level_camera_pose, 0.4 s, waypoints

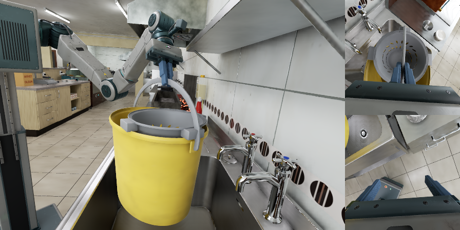R -426 202 156, 25 96 13, -27 20 -94, 110. L -14 31 546, 16 85 -49, -82 -16 -55, 7. Camera 1283, 2 24 97, 100 -7 0
R393550289525596513473520406110 L497508386516585451418484445007

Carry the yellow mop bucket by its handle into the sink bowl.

L496551374514587453406497465000
